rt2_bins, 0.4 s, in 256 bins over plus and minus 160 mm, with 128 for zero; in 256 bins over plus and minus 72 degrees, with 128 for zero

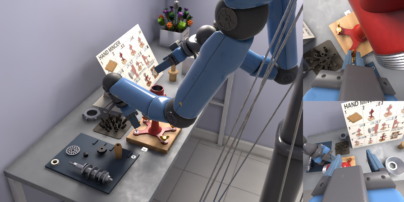R 413 -160 281, 73 0 -68, 0 -100 0, 78. L 459 -5 80, -24 -29 -93, -77 64 0, 14. Base. Camera -40 945 901, 34 -76 -55, -91 -42 1

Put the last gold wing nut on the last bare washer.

0 128 128 128 128 128 128 44 129 126 119 128 127 127 255 128 128 128
